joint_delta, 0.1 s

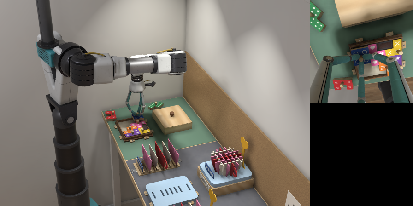R joints 86 19 -113 96 -97 66 47, 422 27 60, 0 1 -100, -85 -53 0, 8, tips 0 -11 198, 8 5 199, -9 5 199. Torso joints 472. Base. Camera -689 -1647 1375, 50 69 -53, 81 -59 0

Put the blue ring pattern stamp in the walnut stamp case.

R498500500498499498503492t500508497i488492495m512494495 B500500500
